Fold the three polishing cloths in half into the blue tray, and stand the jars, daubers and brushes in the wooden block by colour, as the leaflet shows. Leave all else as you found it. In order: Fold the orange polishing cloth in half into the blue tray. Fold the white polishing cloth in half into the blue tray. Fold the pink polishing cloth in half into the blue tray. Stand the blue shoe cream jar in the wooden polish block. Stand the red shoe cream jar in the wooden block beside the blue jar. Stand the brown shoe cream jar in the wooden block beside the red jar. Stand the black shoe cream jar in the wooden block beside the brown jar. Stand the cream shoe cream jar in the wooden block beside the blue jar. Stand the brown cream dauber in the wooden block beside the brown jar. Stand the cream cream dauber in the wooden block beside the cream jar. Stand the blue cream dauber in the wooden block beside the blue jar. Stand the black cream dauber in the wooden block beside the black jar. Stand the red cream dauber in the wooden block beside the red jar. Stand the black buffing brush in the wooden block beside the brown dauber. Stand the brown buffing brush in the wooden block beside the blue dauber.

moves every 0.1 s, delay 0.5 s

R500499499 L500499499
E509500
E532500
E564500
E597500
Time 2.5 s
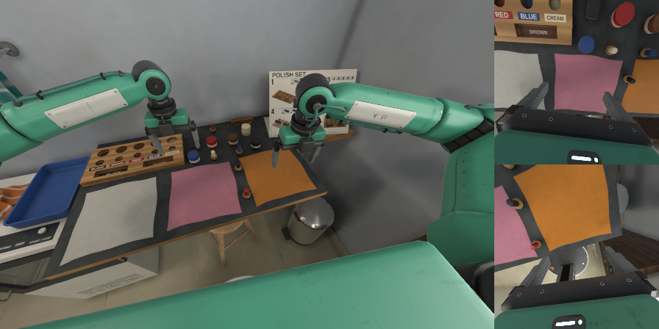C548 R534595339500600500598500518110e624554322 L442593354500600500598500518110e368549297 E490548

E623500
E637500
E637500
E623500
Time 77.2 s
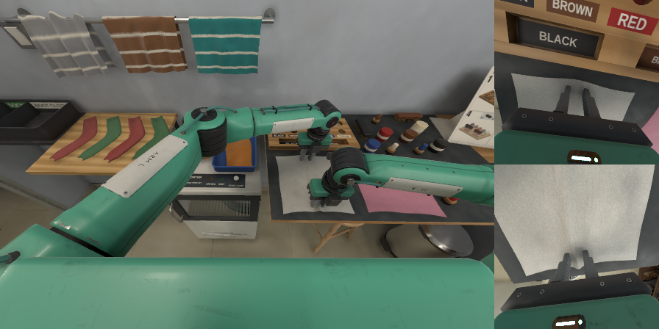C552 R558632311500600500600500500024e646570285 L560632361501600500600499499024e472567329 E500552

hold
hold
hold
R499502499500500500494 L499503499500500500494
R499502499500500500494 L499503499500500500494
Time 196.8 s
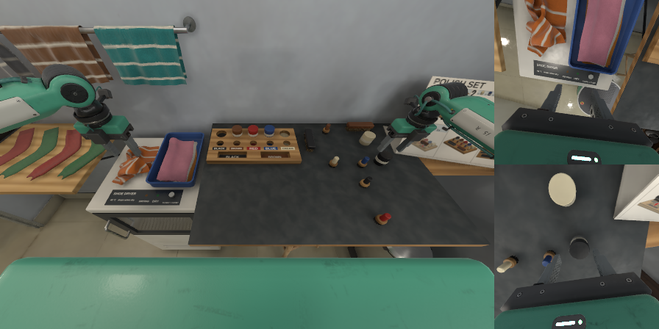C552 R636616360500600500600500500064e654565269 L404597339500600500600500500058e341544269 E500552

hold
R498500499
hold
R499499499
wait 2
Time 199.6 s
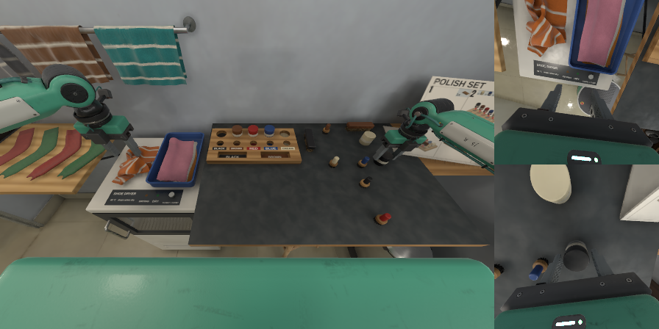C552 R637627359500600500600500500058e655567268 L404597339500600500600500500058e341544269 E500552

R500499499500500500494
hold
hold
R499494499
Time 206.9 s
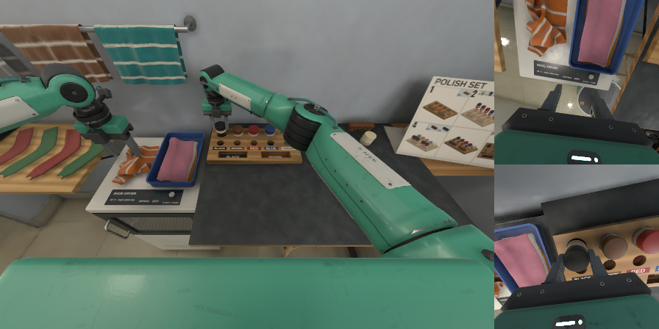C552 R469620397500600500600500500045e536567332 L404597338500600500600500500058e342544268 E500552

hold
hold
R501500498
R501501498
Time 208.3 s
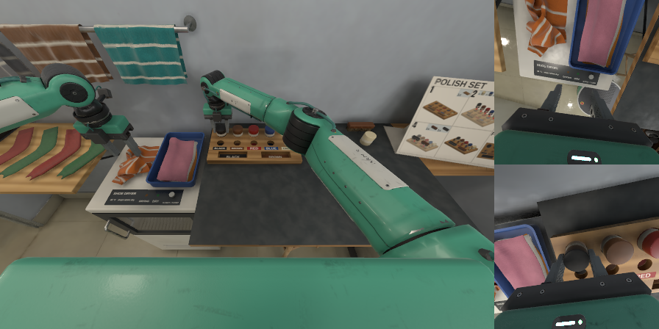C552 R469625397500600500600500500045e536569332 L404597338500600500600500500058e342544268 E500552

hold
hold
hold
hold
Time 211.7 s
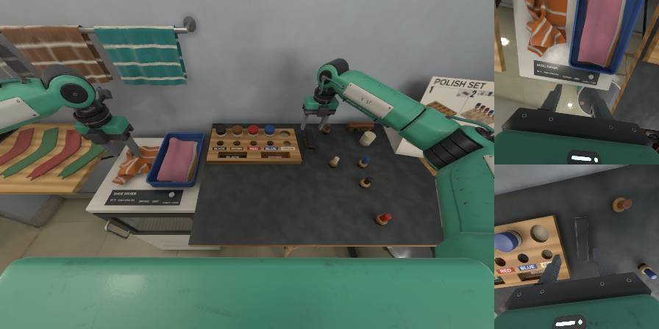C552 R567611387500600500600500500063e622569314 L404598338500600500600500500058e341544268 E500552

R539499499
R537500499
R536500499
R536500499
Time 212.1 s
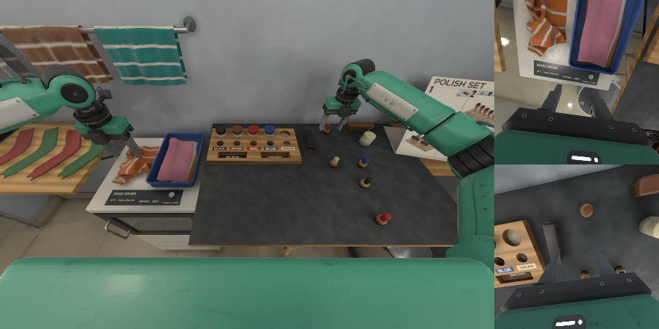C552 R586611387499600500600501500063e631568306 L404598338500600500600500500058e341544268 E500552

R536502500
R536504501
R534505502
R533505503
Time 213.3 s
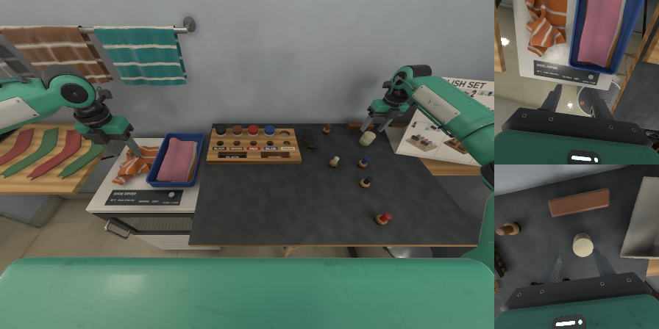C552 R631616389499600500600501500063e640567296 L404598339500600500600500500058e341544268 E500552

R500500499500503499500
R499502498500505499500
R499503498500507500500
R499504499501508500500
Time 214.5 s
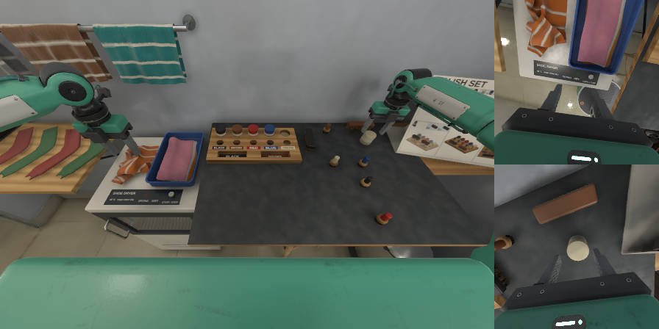C552 R633618389500600500598500483063e641557295 L404596339500600500600500500058e341544268 E500552

R500508499500501500500
R500506499500502500500
hold
hold
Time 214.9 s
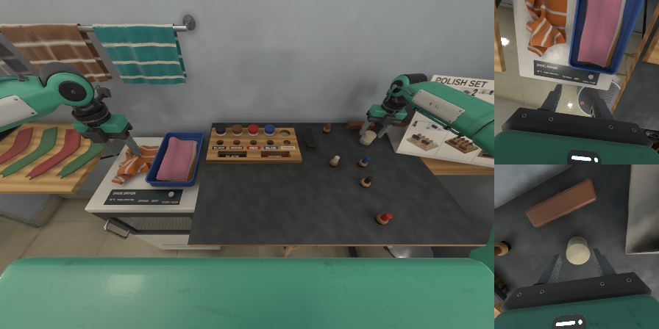C552 R633622388500600500597500477063e641559295 L404596339500600500600500500058e341544268 E500552

hold
hold
R499499499
R498499499
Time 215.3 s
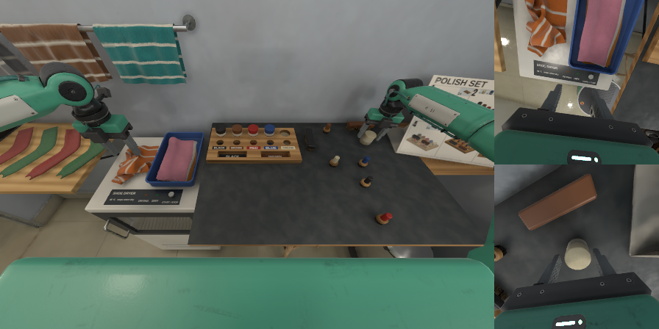C552 R633626388500600500597500475063e640560296 L404596339500600500600500500058e341544268 E500552

hold
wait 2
R501499500
hold
R502499500
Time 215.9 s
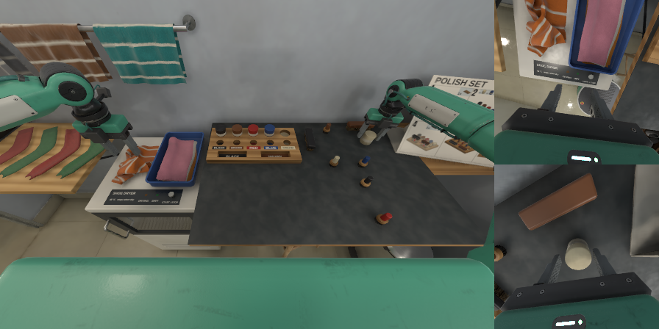C552 R633626388500600500597500475063e640560296 L404596339500600500600500500058e341544268 E500552

R502499500
R502500500
R501500500
hold
hold
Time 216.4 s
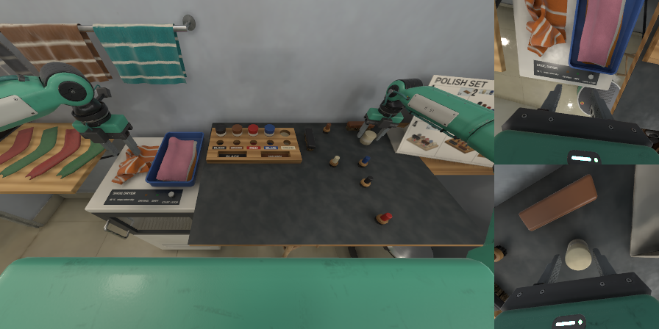C552 R633626389500600500597500475063e640560296 L404596339500600500600500500058e341544268 E500552

hold
R500499499500500500494
hold
R500499499500500500494
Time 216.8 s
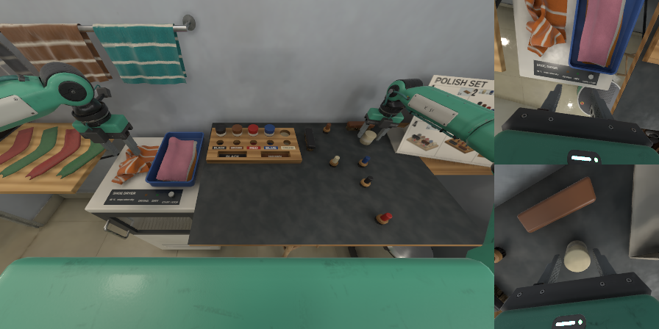C552 R634626389500600500597500475063e640561297 L404596339500600500600500500058e341544268 E500552

hold
R500498499501500500494
hold
R500499499500500500494
hold
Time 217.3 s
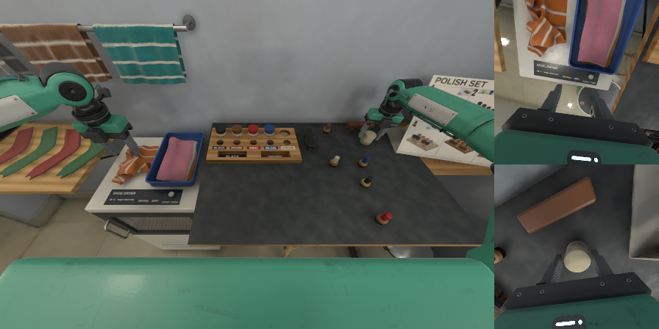C552 R634626389500600500597500475057e640561297 L404596339500600500600500500058e341544268 E500552

R500499499500500500494
hold
hold
hold
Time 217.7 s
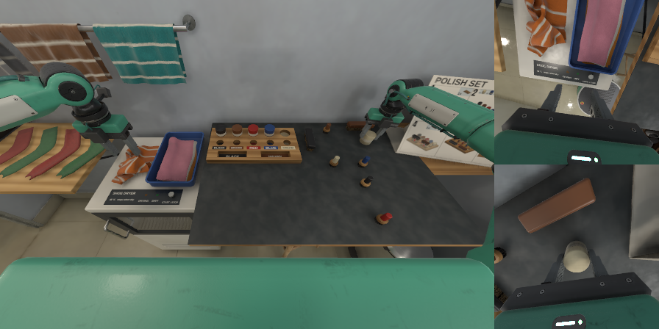C552 R634626389500600501597500475046e640561296 L404596339500600500600500500058e341544268 E500552

R499492499
R498486499
R498481499
R497479499
R496480499
R493483499
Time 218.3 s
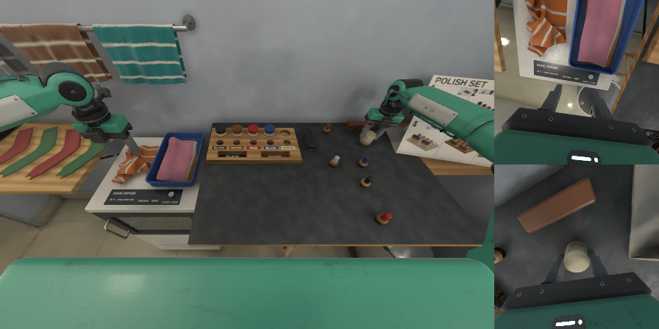C552 R634626389500600500597500475045e640561296 L404596339500600500600500500058e341544268 E500552

R484484499500499500500
R472485498500498500500
R460486498500498500500
R453488498500498500500
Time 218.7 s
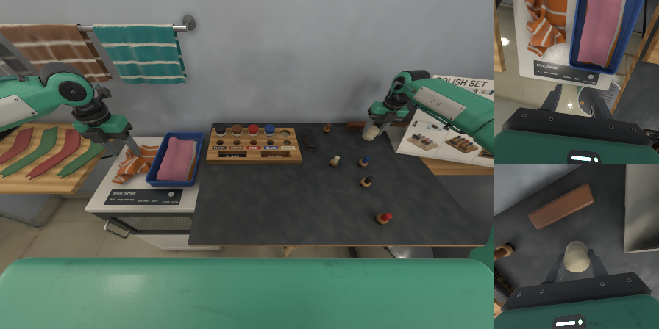C552 R633619389500600500597500475045e640558296 L404596338500600500600500500058e341544268 E500552

R452491498500497500500e490495513
R454494498500497501500e489496514
R455497499500497501500e487499516
R457500500500496500500e486501516
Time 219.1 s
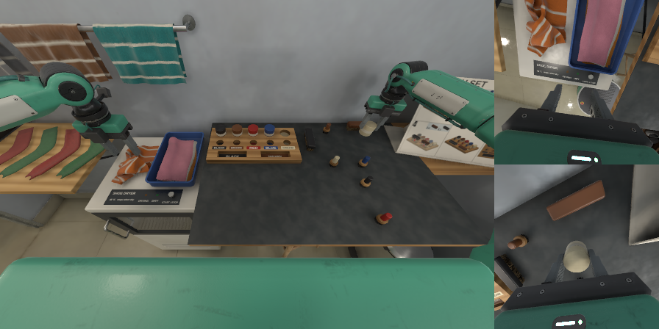C552 R626613389500600500597500477045e640556296 L404596338500600500600500500058e341544268 E500552

R455500502500496500500
R455500502500496500500
R455500503500495501500
R456500503500495501500
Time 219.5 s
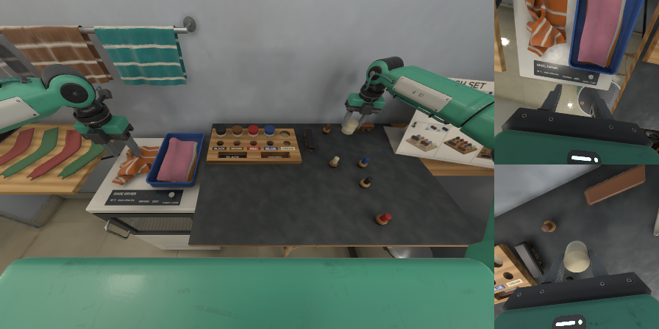C552 R604610389500600500598500481045e637555300 L404598339500600500600500500058e341544268 E500552

R457500504500496500500
R459500504500496500500
R463501504500496500500
R467501504501497500500
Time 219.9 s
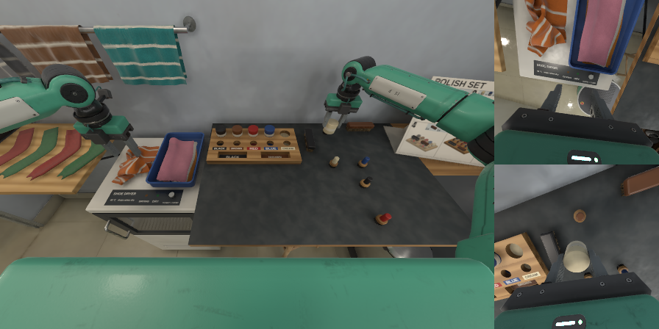C552 R586611390501600500599499486045e631555307 L404597338500600500600500500058e341544268 E500552

R471502504501498501500
R475503504500498501500
R477506504500498500500
R478507505
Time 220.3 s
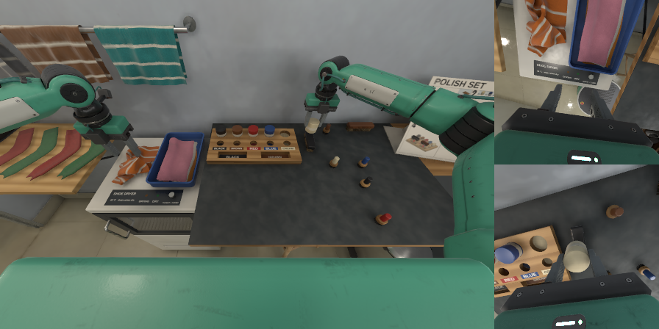C552 R566611392500600500600500494045e621556315 L404597338500600500600500500058e341544268 E500552

R480508504501499500500
R483508504
R487507503500499500500
R490505502e487501506
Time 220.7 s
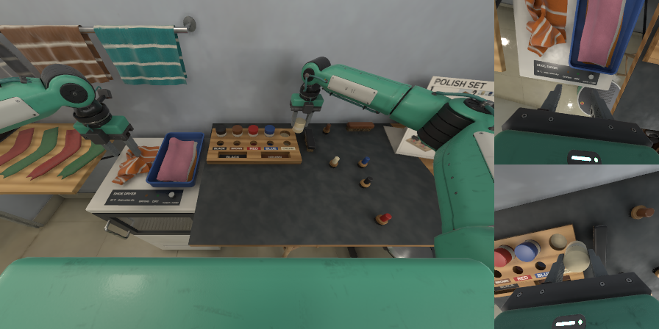C552 R553613394500600500600500497045e613557321 L404597338500600500600500500058e341544268 E500552

R495502501e492499504
hold
hold
hold
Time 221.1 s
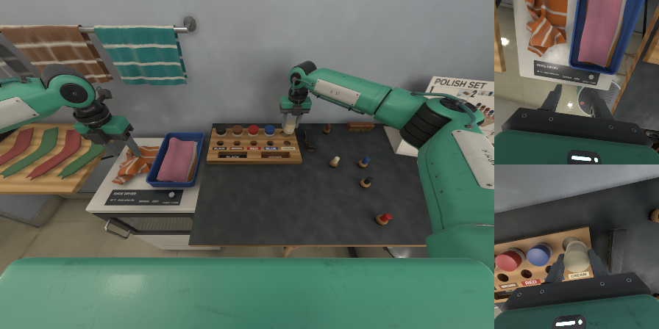C552 R544617397500600500600500499045e606559325 L404597338500600500600500500058e342544268 E500552

hold
hold
hold
R502499499
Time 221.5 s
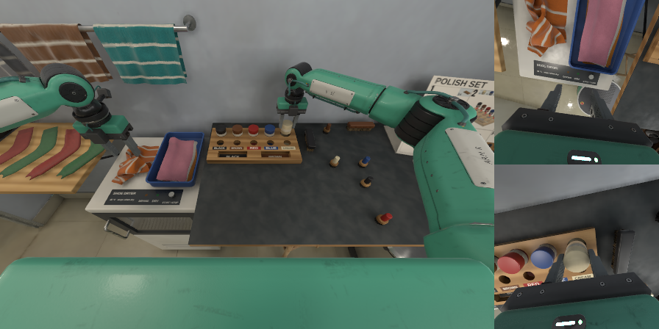C552 R542618397500600500600500499045e603558326 L404597338500600500600500500058e342544268 E500552

hold
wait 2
R501501499
R501503498
R501504498
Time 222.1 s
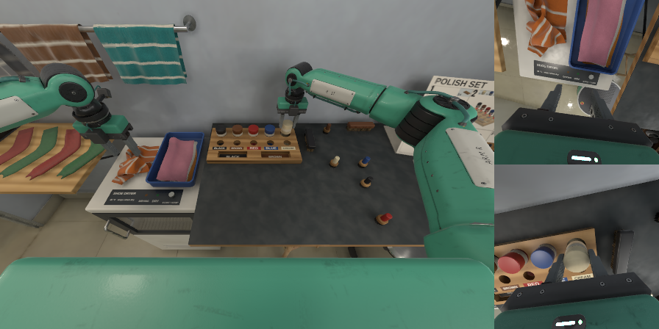C552 R542618397500600500600500499045e603558326 L404597338500600500600500500058e342544268 E500552

R501504499
R501504499
R501504498
R501503498
R501502499
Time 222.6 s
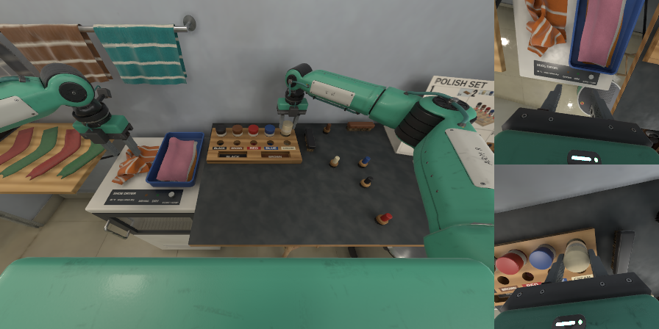C552 R543619397500600500600500499045e603559326 L404597338500600500600500500058e342544268 E500552

hold
hold
hold
hold
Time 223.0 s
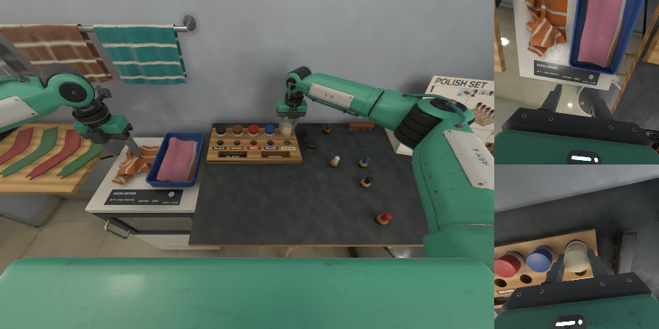C552 R543621397500600500600500499045e603560326 L404597338500600500600500500058e342544268 E500552

R501500498
R501502498
R501503498
R501504499
R501504498
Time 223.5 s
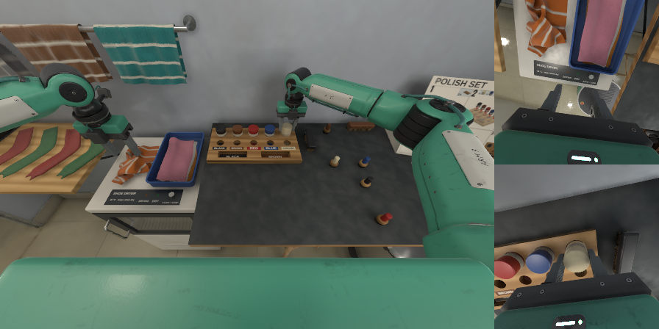C552 R543622397500600500600500499045e603560326 L404597338500600500600500500058e342544268 E500552

R501503498
R502502498
R502502498
hold
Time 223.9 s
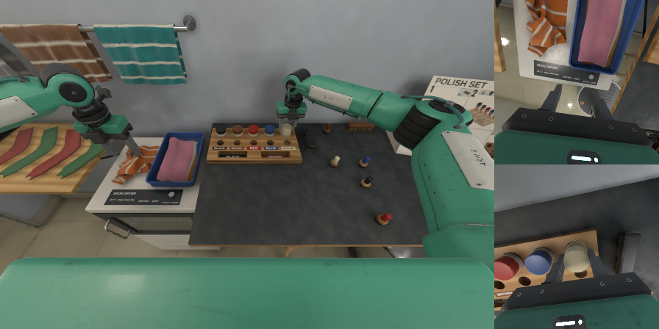C552 R543623397500600501600500499045e603561326 L404597338500600500600500500058e342544268 E500552

hold
R501501498500500500512
hold
hold
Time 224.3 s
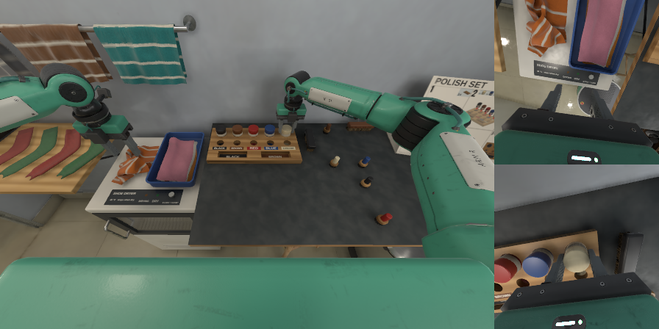C552 R543625397500600501600500499045e603562326 L404597338500600500600500500058e342544268 E500552

hold
hold
hold
hold
R501492500
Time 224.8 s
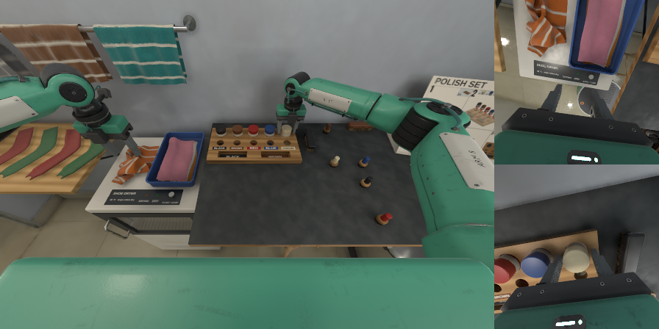C552 R543625397500600500600500499057e603562326 L404597338500600500600500500058e341544268 E500552

R501485500
R501481499
R502482498
R509485500
R519488502500500500494
R535490504
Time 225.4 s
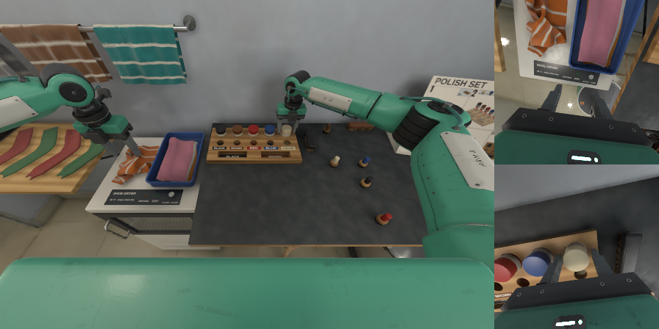C552 R543624397500600500600500499057e603561326 L404597338500600500600500500058e341544268 E500552

R548491506500500500494
R551493507
R549495507
R543498506
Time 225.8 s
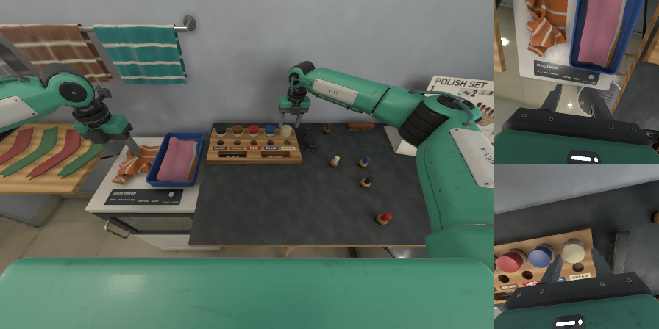C552 R545616398500600501600500499057e605558326 L404597338500600500600500500058e342544268 E500552

R538500505500500500496
R534502504
R534503504
R531504504
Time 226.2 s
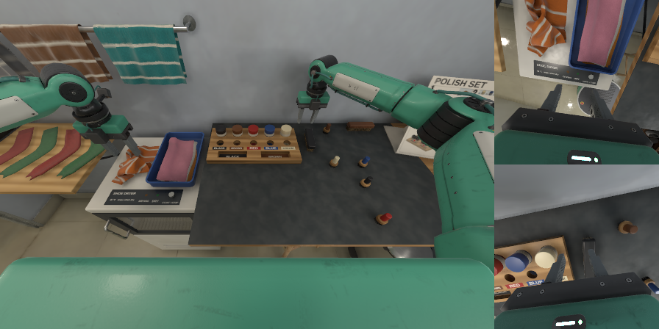C552 R562613400500600500600500499046e613557321 L404597338500600500600500500058e341544268 E500552

R527504504
R522503503
R517502502500500500497
R509501500500500500497
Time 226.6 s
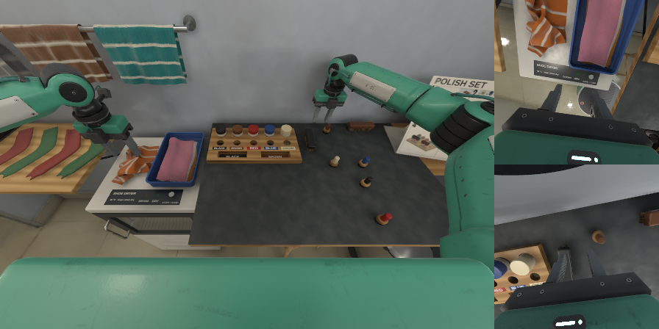C552 R581614403500600500600500499042e618557318 L404597338500600500600500500058e341544268 E500552

hold
hold
hold
hold
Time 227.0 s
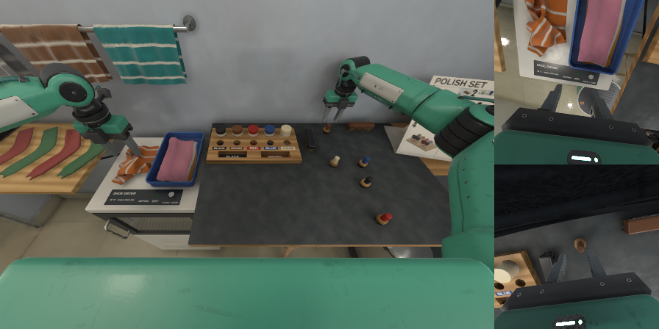C552 R592616405500600500600500499041e620558316 L404597338500600500600500500058e341544268 E500552

hold
hold
R499498499
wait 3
R500503499
R500506499
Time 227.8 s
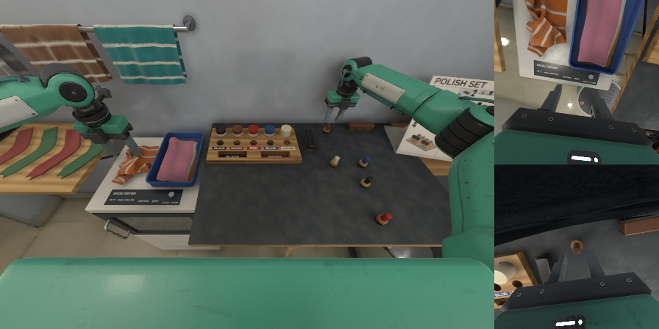C552 R593616405500600500600500499039e621558316 L404597338500600500600500500058e341544268 E500552

R501508499
R501509499
R500510499
R500511499500500500497
R500511499
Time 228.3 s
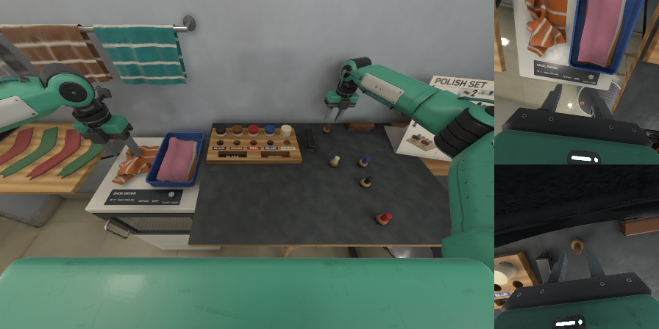C552 R593617406500600500600500499039e621558316 L404597338500600500600500500058e341544268 E500552

R501509499
R501507499
R500505499
R500502499
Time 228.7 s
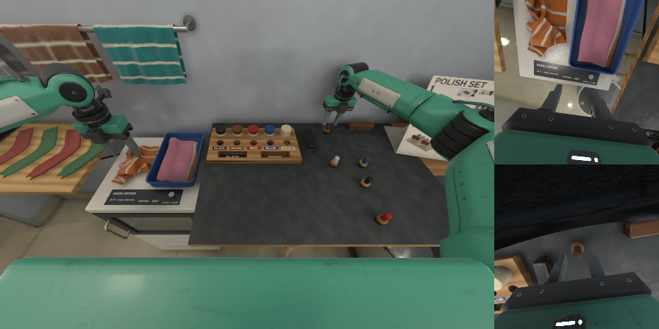C552 R593621406500600500600500499039e620560316 L404597338500600500600500500058e341544268 E500552

hold
hold
R501499498500500500495
hold
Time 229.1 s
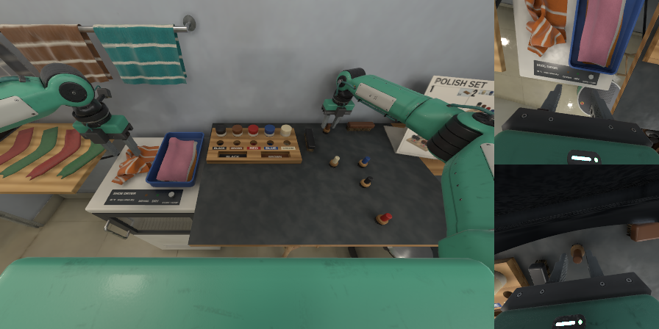C552 R593625406500600500600500499036e620562316 L404597338500600500600500500058e341544268 E500552

R500499499501500500495
hold
R500499499500500500495
hold
R500499499500500500495
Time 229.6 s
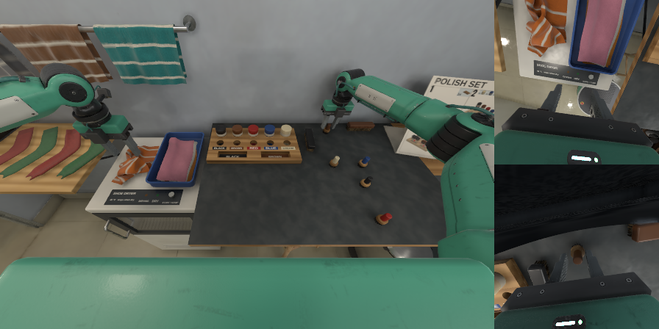C552 R593626406500600500600500499032e620562316 L404597338500600500600500500058e341544268 E500552

hold
R500499498500500500495
hold
R501499499500500500495
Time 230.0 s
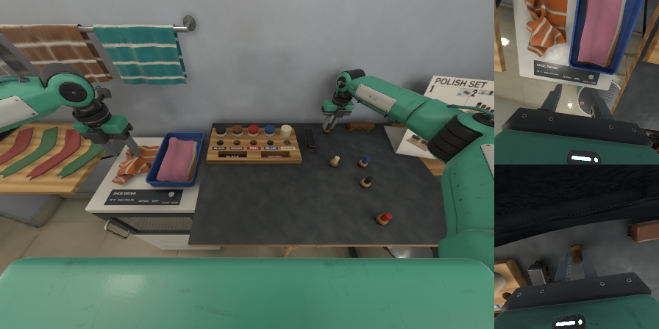C552 R593626406500600501600500499022e620562316 L404597338500600500600500500058e341544268 E500552

hold
hold
hold
R500493499
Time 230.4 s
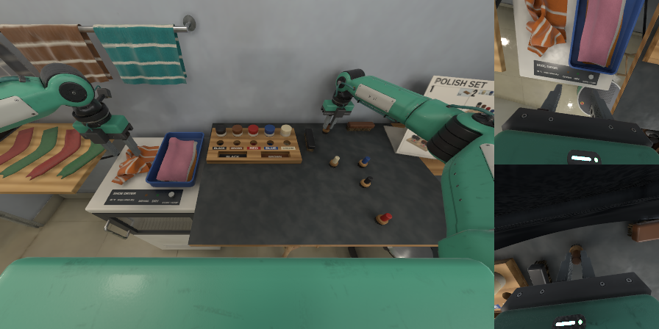C552 R593626406500600500600500499017e620562316 L404597338500600500600500500058e341544268 E500552

R499487499
R499483499
R498482498e498489502
R496481496
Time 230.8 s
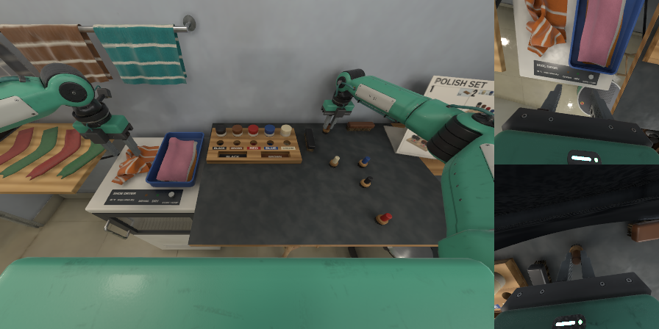C552 R593626406500600500600500499016e620562316 L404597338500600500600500500058e341544268 E500552

R492482492
R483485481
R473487471
R468491470
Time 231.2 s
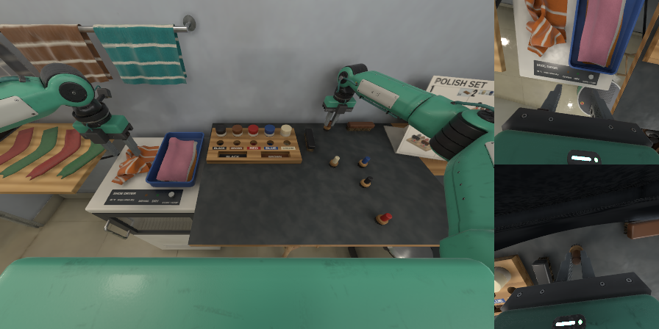C552 R593621406500600500600500499016e620561316 L404597338500600500600500500058e341544268 E500552

R467496474
R465499478
R463499480
R461499481
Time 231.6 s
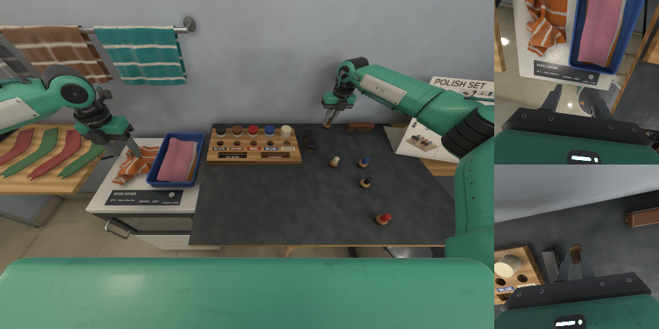C552 R587614400500600501600500499016e623557314 L404598338500600500600500500058e341544268 E500552

R461499483
R461499487
R460499491
R460500495
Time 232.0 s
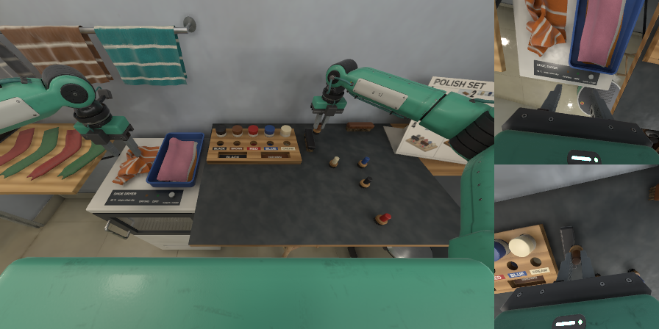C552 R572613390500600500600500499016e625556312 L404598338500600500600500500058e341544268 E500552

R459500497
R458500498e472498517
R456500497
R456500498
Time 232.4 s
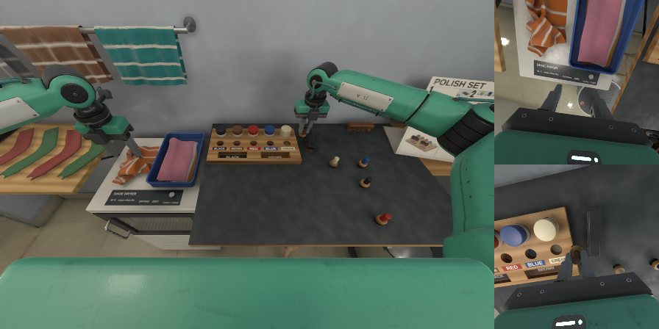C552 R557613384500600500600500499016e621557316 L404598338500600500600500500058e341544268 E500552

R455500498
R457500498
R459501498
R462501499
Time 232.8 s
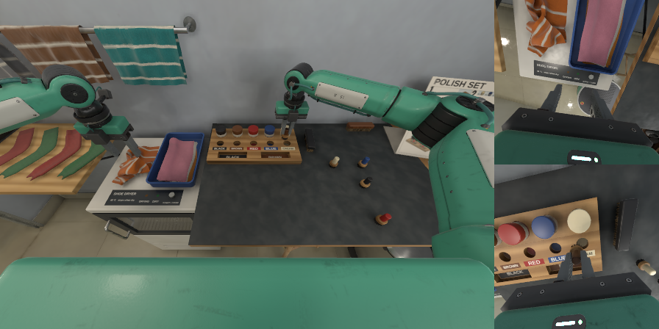C552 R536613382500600500600500499016e610556323 L404598338500600500600500500058e341544268 E500552

R465501499
R469501499
R473502499
R476502499
